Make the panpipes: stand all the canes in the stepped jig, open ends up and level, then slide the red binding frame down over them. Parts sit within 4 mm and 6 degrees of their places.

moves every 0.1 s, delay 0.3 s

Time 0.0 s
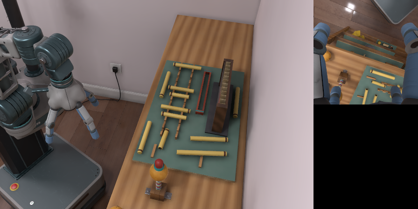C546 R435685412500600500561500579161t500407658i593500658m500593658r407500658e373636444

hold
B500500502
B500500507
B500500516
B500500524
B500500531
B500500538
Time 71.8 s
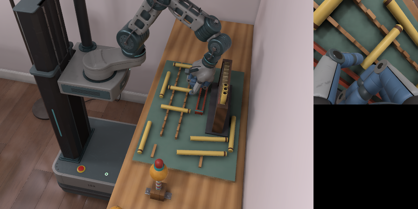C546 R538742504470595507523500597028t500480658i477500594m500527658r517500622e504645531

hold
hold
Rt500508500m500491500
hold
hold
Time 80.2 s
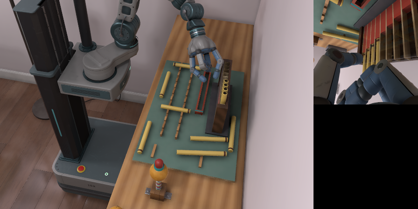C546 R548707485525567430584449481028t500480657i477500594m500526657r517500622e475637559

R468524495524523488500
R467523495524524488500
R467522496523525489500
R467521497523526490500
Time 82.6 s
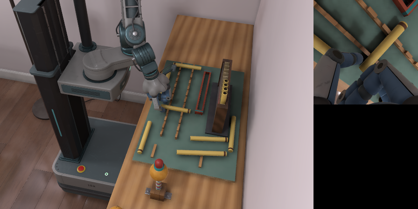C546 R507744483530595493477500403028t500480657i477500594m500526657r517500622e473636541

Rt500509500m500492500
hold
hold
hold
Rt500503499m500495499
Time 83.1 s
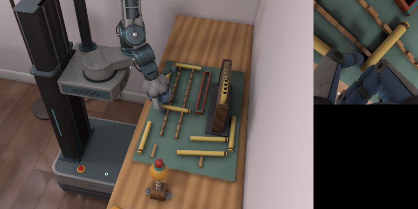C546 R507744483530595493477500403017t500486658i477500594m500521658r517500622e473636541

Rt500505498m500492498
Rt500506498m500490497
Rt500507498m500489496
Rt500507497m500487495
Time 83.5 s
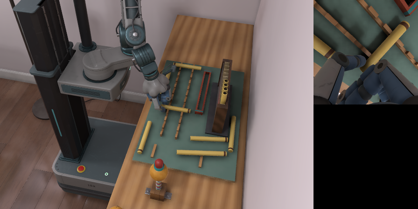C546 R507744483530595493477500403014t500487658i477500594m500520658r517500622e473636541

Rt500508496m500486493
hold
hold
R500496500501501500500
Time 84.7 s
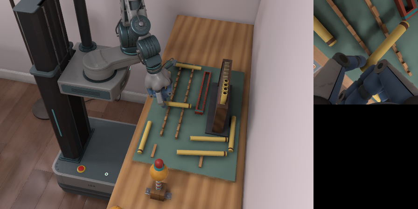C546 R507735480521597486504485401012t500488658i477500594m500519659r517500622e472636548

R522479495484471511500
R523476495483472511500
R525474496483473511500
R526471497482473511500
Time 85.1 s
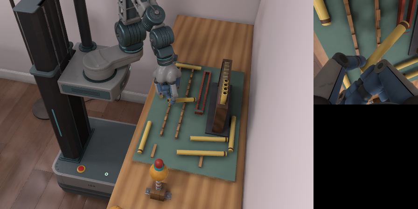C546 R514728478514595473542470415012t500488658i477500594m500519659r517500622e471636551

R526468498481474511500
R526465500480475511500
R527463501479476512500
R529461502479478512500
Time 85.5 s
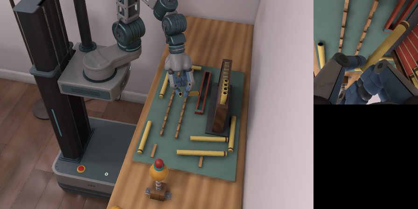C546 R526714476514587453579462453012t500488658i477500594m500519659r517500622e470636556

R529459504478480512500
R530458506477481512500
R531457508476483511500
R534458508475486510500
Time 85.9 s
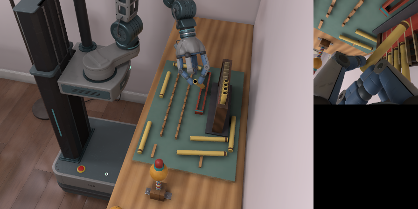C546 R538697476519572434595469493012t500488658i477500594m500519659r517500622e470636559

R535460508474488509500
R536467507475491508500
R534475505478494506500e529509506
R527485501484497504500
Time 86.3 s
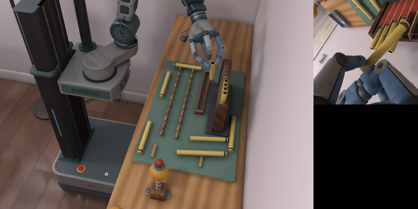C546 R552679479526549417596487523012t500488658i477500594m500519658r517500622e475637561

R517493499489498502500
R508498498
hold
R500500500
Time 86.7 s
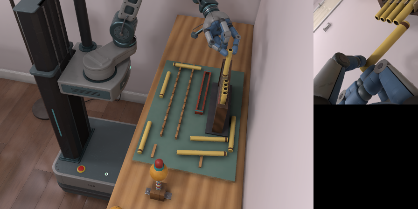C546 R563670481529530409595500530012t500488658i477500594m500519658r517500622e485640562

hold
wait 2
R499506499
R499513498501500500500
R500521499
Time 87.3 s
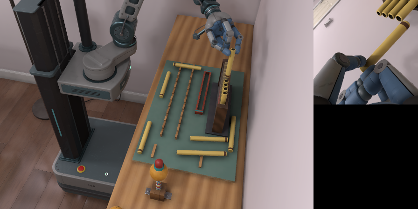C546 R564670480529529409595500531012t500488658i477500594m500519658r517500622e486640562

R500525500
R500524500
R500519500
R500516500
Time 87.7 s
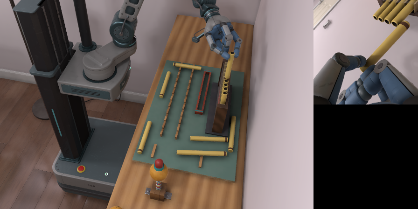C546 R564677480529529409595500531012t500488658i477500594m500519658r517500622e487641562

R500516500
R500522499
R500528499
R500532500
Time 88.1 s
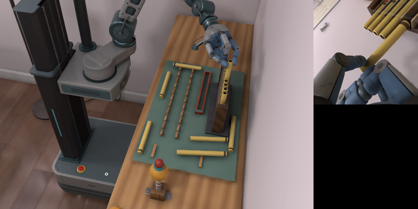C546 R564685480529529409595500531012t500488658i477500594m500519658r517500622e489642562

R500531501
R500524500
R500516500
R500508500
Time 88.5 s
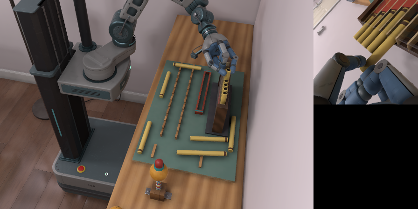C546 R564695480529529409595500531012t500488658i477500594m500519658r517500622e493644561

hold
hold
Rt500489500m500508500
Rt500489498m500508499
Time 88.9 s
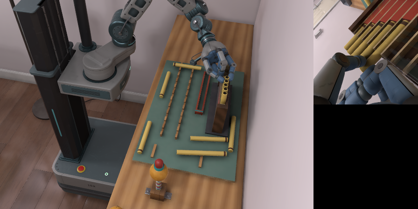C546 R564703480529529409595500531012t500488658i477500594m500519658r517500622e497647561

Rt500489498
Rt500492499m500506500
Rt500499500m500502500
Rt500503501
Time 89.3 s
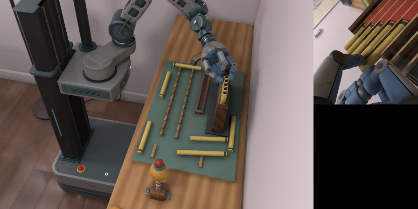C546 R564703480529529409595500531022t500481658i477500594m500522658r517500622e496646561

Rt500505501m500499500
hold
hold
Rt500501500
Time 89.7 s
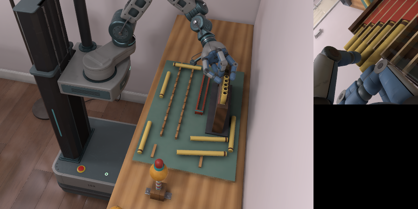C546 R564703480529529409595500531032t500476657i477500594m500527658r517500622e496646561

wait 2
R499495501
R498490503
R497485513502500501500
R497484525505499501500
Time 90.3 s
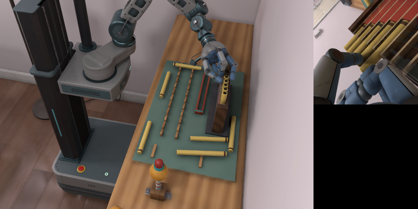C546 R564703480529529409595500531028t500480658i477500594m500526658r517500622e496646561

R499487540511497502500
R501493550516494503500
R504500556520491506500
R505506557522489509500e475493509
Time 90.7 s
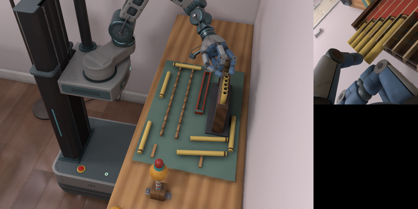C546 R563697488530534411595499532028t500480658i477500594m500526658r517500622e488642565

R505513555523487512500
R503518551523486515500
R500525542522485519500
R498531535521484522500
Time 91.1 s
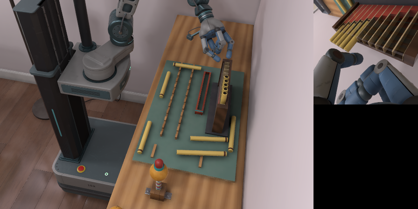C546 R564698508536557426591498542028t500480658i477500594m500526658r517500622e479639569

R495535529520483524500
R492536524519482525500
R489536518518481525500
R487534515518481524500
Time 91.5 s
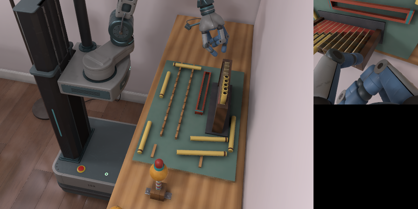C546 R564710530527587459577505563028t500480658i477500594m500526658r517500622e480639566

R485532512518480524500
R484530510518479523500
R484526508517480521500
R485521505515483517500
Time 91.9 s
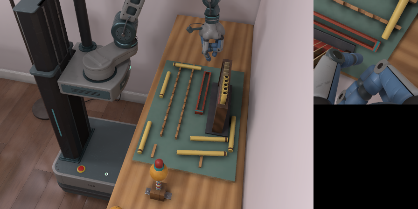C546 R559723538505598483558511581028t500480658i477500594m500526658r517500622e488640561

R489515502511488512500
R492509501507493508500
R496504500504497504500
hold
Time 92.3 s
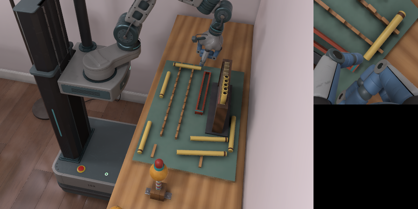C546 R551734543475597504528503596028t500480658i477500594m500526658r517500622e502646552

hold
hold
hold
R500507500e501504504
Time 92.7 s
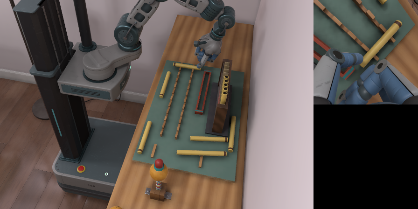C546 R549736543470595507523500597028t500480658i477500594m500526658r517500622e504647550

R500513501e503505503
R500514501
R500512500
R500511499
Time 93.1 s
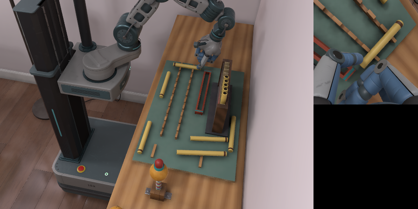C546 R549738543469595507523500597028t500480658i477500594m500526658r517500622e504647551

R500510500
R500506500
hold
hold
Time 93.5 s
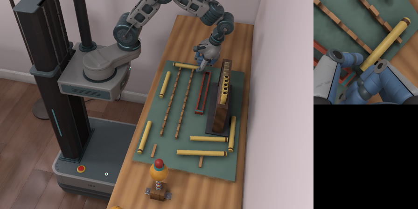C546 R549744543469595507523500597028t500480658i477500594m500526658r517500622e506649550

Rt500508500m500491500
hold
Rt500507500
hold
Rt500504499m500496499
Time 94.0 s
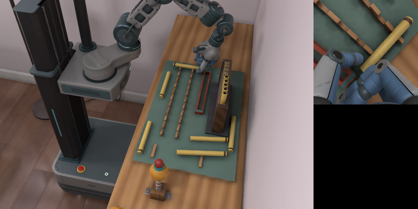C546 R549744543470595507523500597025t500481658i477500594m500525658r517500622e506649550

Rt500506498m500494497
Rt500507497m500492496
Rt500507497m500490495
Rt500507496m500488494
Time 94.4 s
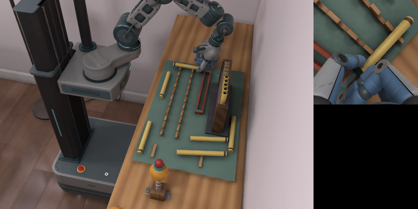C546 R549744543470595507523500597015t500487658i477500594m500520659r517500622e506649550

Rm500486493
hold
hold
R500495500500499500500
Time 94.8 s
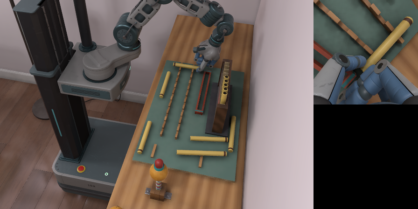C546 R549744543470595507523500597013t500488658i477500594m500520658r517500622e506649550

R500489500500500500500
R500482495497505498500
R500476488493510495500
R500471481488516491500
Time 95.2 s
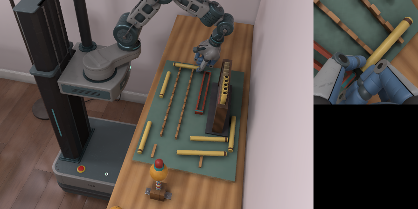C546 R549743543470595507523500597012t500488658i477500594m500519658r517500622e505648551

R501468476485520488500
R503466472483521486500
R503465470482520484500
R504464469481519483500
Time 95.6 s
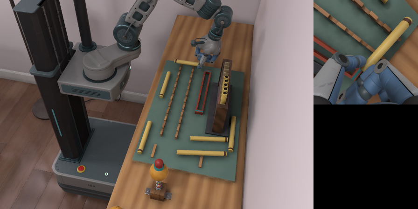C546 R550734538477597502536507593012t500488658i477500594m500519658r517500622e499644552

R505463468480518482500
R507462468480515481500
R508460468479513481500
R507458467478512482500e489499513
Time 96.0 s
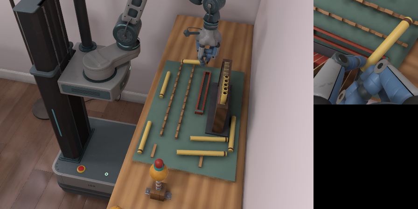C546 R552719525498598481564515575012t500488658i477500594m500519658r517500622e487639556

R508457468477511483500
R507456469477510483500
R507455469477509484500
R508454469476509484500
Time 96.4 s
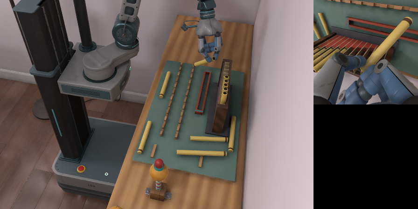C546 R555702511517587453582514555012t500488658i477500594m500519658r517500622e480638561

R510456471476508485500
R513463473478506486500
R515471476480505488500
R514481482485504491500
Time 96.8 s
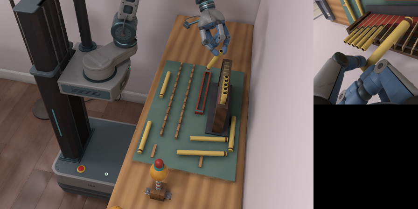C546 R558683497527562426591508540012t500488658i477500594m500519658r517500622e479638563

R511490490491502494500
R506496495495500497500
hold
hold
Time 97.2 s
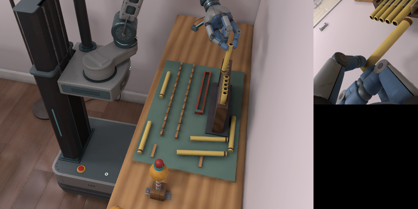C546 R564669486528534410595501530012t500488658i477500594m500519658r517500622e486640563

R500500500
hold
R500503500500500499500
R499510499
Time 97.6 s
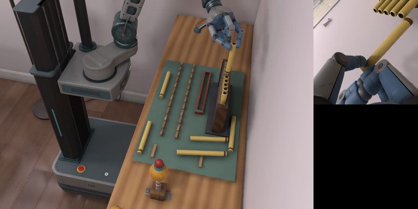C546 R565668486529531409595500531012t500488658i477500594m500519658r517500622e486640563

R499518499
R500524500
R500525501
R500521500
R499517499
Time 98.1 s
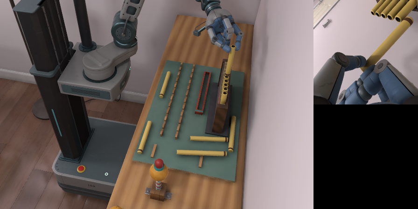C546 R565673485529530409595499531012t500488658i477500594m500519658r517500622e487640563

R500517499
R500522500
R500529500
R500534500
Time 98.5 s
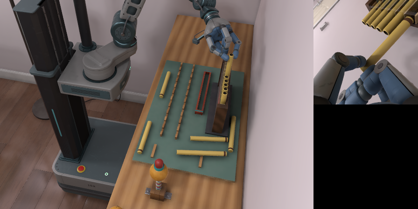C546 R565682485530530409595499531012t500488658i477500594m500519658r517500622e489641563

R501534500
R500529500e512511503
R499522500
R499512501
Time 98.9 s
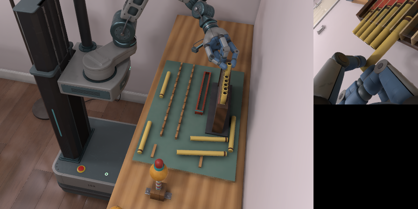C546 R565693485529530409595499531012t500488658i477500594m500519658r517500622e492643563

R500505500
hold
hold
Rt500488499m500508499
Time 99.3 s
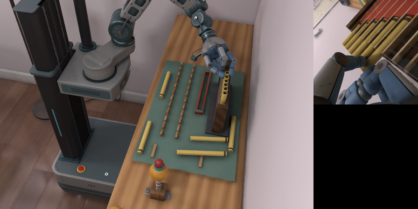C546 R565702485529530409595499531012t500488658i477500594m500519658r517500622e496647564

Rt500489498
Rt500489498
Rt500494500m500506501
Rt500500501m500502501
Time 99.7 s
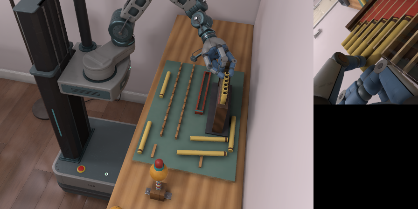C546 R565703485530530409595499531018t500484657i477500594m500521657r517500622e496647564

Rt500503502m500500501
Rt500504501
hold
Rm500499500
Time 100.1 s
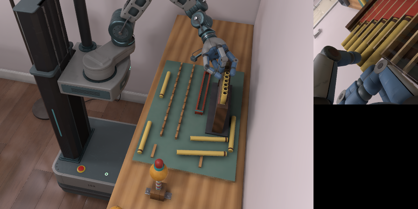C546 R565703485530530409595499531033t500476657i477500594m500528657r517500622e496646564

Rt500501500
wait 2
R500495501499500501500
R499490503
R497487511503501498500
R494486519509502492500
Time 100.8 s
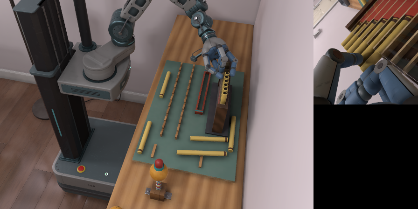C546 R565703485530530409595499531027t500480657i477500594m500526658r517500622e496646564

R490491524517505487500
R485498522523508484500
R483505515525512483500
R480510506526515484500
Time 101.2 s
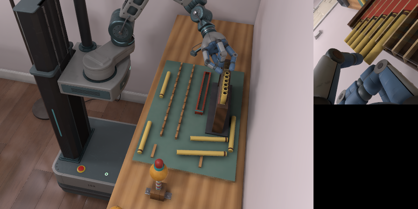C546 R564698490530534411595494530027t500480657i477500594m500526658r517500622e491644566

R480513496526518485500
R480515488525520486500
R482517482523522488500
R483519478522523489500
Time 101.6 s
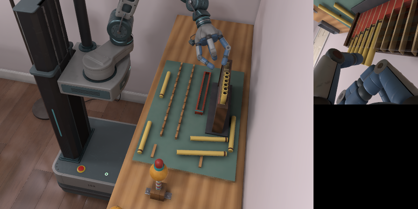C546 R556701497526559424592462502027t500480657i477500594m500526658r517500622e479639565

R485520474522524490500
R486520470521524490500
R488521466520524491500
R489521464519524492500
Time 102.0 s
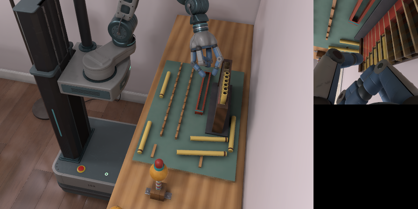C546 R548708491517576438580452464027t500480657i477500594m500526658r517500622e478638560

R490522462519523493500
R490523461518522493500
R490523459517520492500
R491522459516519492500
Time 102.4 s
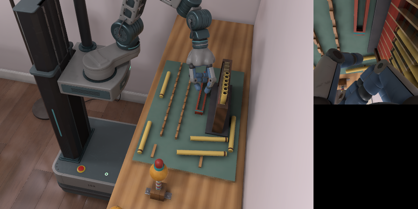C546 R543717478509590458554460426027t500480657i477500594m500526658r517500622e484639548

R491522458516519493500
R491523459515518493500
R492521462513515493500e501515452
R493517468511512493500e499517456
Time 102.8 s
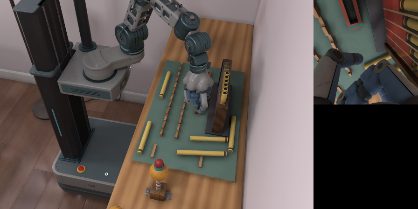C546 R539727462508597479524478406027t500480657i477500594m500526658r517500622e490642529

R495513477508508495500e497511468
R497509486504505496500e498507479
R499504494502502498500
hold
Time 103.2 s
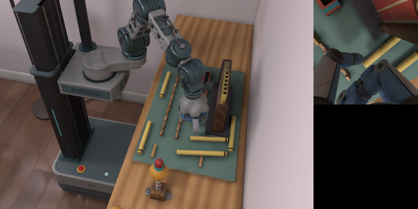C546 R536735447514599496500496400027t500480657i477500594m500526658r517500622e492648508

hold
hold
R500506500
R500512500
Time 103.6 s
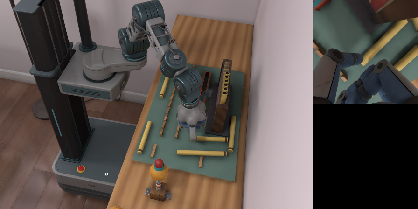C546 R535737443517599500496501400027t500480657i477500594m500526658r517500622e491650502

R501515500
R500513500
R500511500
R500510501
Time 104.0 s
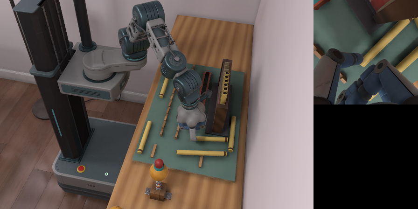C546 R535741443517599500496501400027t500480657i477500594m500526658r517500622e492651501

R500506501
R500502500
hold
hold
